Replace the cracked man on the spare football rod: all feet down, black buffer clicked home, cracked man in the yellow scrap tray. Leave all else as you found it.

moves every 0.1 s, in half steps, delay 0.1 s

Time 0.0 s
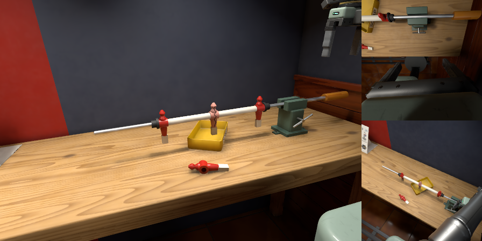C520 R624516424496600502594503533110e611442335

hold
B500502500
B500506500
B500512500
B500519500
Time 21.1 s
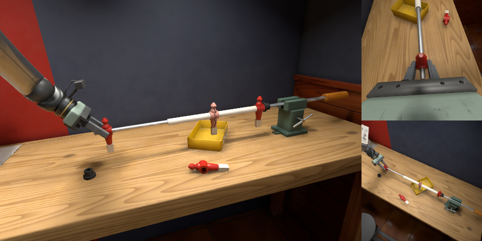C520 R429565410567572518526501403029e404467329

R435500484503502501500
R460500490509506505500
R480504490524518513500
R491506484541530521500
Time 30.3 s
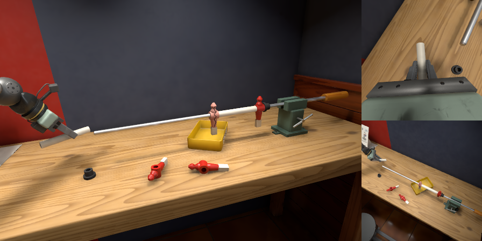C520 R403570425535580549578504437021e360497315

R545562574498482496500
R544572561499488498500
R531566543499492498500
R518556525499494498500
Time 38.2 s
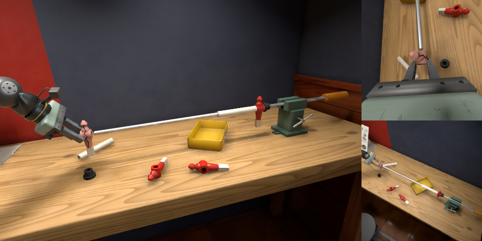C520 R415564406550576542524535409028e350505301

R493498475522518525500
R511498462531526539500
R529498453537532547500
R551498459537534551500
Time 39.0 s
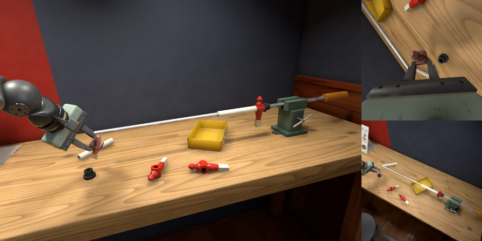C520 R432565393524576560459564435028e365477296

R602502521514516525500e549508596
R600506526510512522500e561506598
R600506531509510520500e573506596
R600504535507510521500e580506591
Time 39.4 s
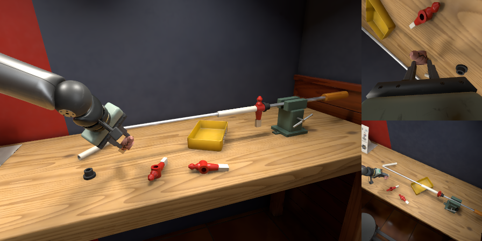C520 R455566399517575565441560446028e376477317

R596504537507510519500e584508582
R596504537507510519500e589510573
R595504540507512519500e592512565
R596502541507512521500e598514560
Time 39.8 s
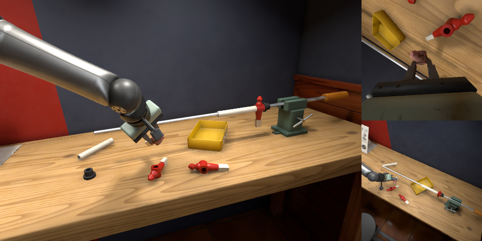C520 R479567408510573567426551456028e400479339

R594502542509512524500e602518554
R594502542510514531500e608520547
R594500542508518536500e611524539
R593502543509520542500e614530533
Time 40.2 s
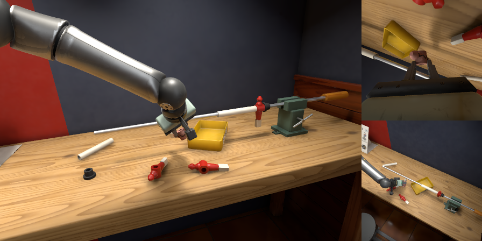C520 R500568418501570571412534468028e424484350

R589506545508520547500e618536527
R586514548506518541500e612546523
R578522550504514533500e599554518
R557522542503510521500
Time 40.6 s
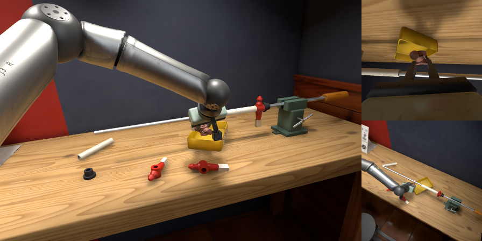C520 R519571429490566574402506481028e449494356

R535516528
R514508516
hold
hold
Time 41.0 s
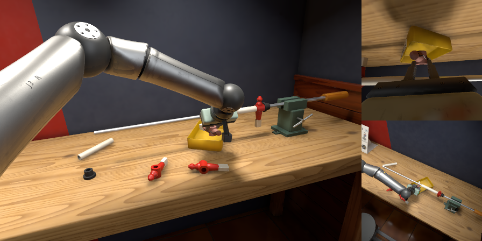C520 R524573433489565575402503483028e454498357

hold
R495508513
R493518523
R492530526502498499500
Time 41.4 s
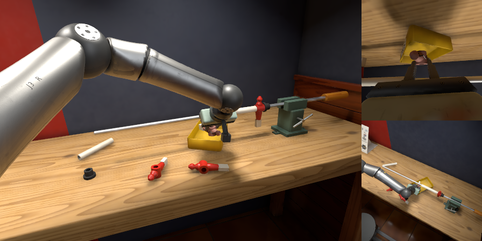C520 R523575435489565575402503483028e454500358

R493536523
R495534518
R498530510
R500526504
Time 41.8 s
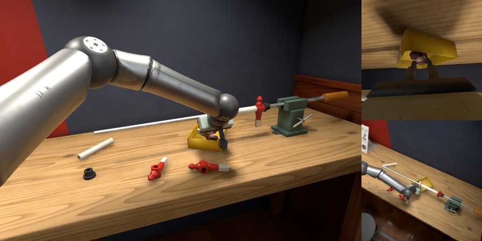C520 R522583439489565576402504482028e455505359

R499524503
R500514500
hold
hold
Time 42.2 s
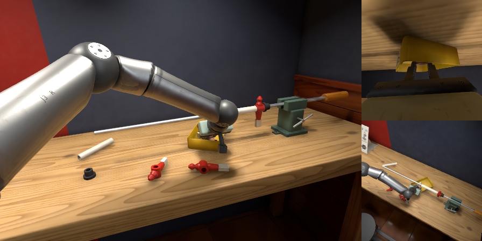C520 R522585440489564576402504482028e456507360

R500502500498500501511
hold
hold
hold
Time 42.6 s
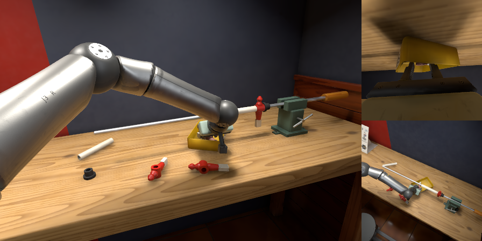C520 R522586440488565575402503482039e456507360

R502494495
R502484486
R502474479498500496500e486482498
R503470479495498489500
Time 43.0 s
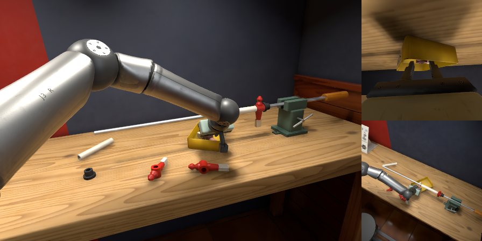C520 R522583438489565575402503482039e456506359

R499468474485496483500
R492460464472494473500
R484458457463492468500
R475462450457490469500
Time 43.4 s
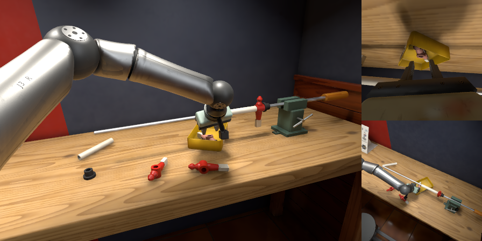C520 R521574429499579562405519475039e443498358

R468472444453490471500e419492500
R461478443453486471500e412504501
R456488439454480468500
R452496434457476465500
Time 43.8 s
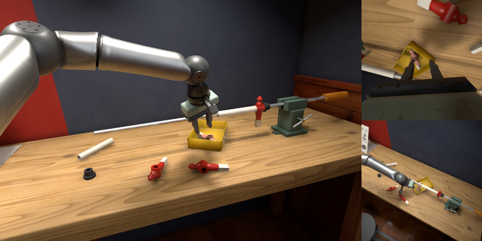C520 R513569416515593533414529457039e425497357

R448508436458468462500
R453516440462460460500
R461524445465456461500
R467528452466452460500
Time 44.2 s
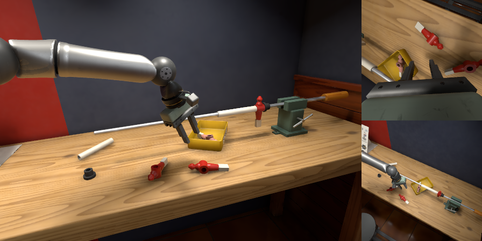C520 R504571404534593516437534431039e408499355

R475530461465452463500
R484532466464452464500
R494532472460456466500
R498528477457460469500
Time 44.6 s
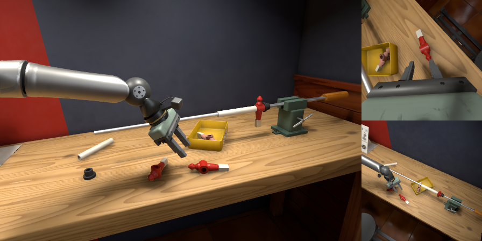C520 R499578396555583508477524406039e390506350

R504522485462468476500
R505514491473480484500
R503508497483492492500
hold
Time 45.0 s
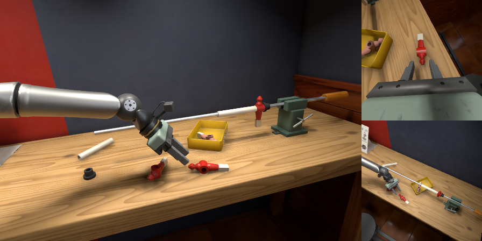C520 R500582393567574500499501400039e383518349

hold
R500500500500500500500
hold
R503506501500500500511
R509516500
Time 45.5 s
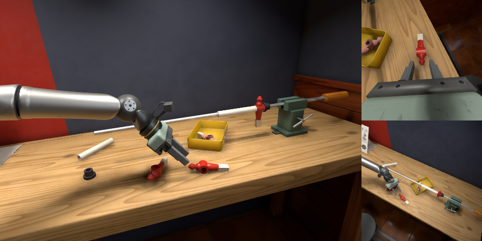C520 R500582393567574500499500400039e384519350

R515526500
R517532499
R517530499
R513524500
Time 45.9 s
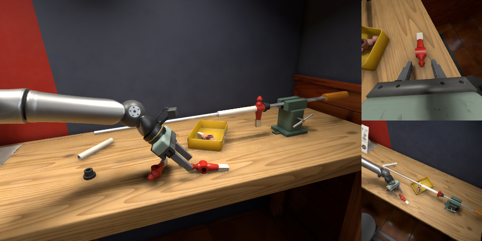C520 R503587393567574500499500400050e386521352

R509516500
hold
hold
hold
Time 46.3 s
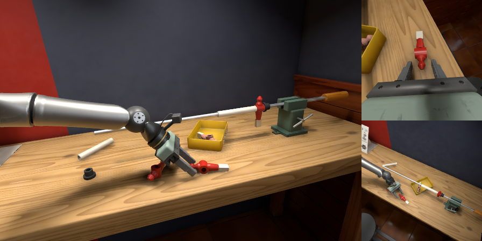C520 R505591393567574500499500400050e388522353

R500500500500498500460
R500500500500500500460
R500500500500500500464
hold
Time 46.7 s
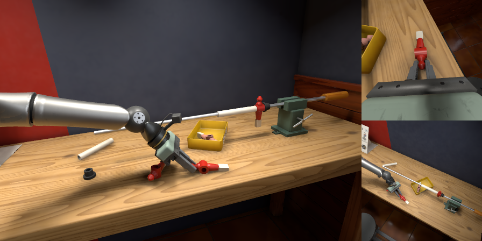C520 R505591393567574500500500400018e388522353

hold
hold
R500490500
R497478499501502502500
R487470501511506506500
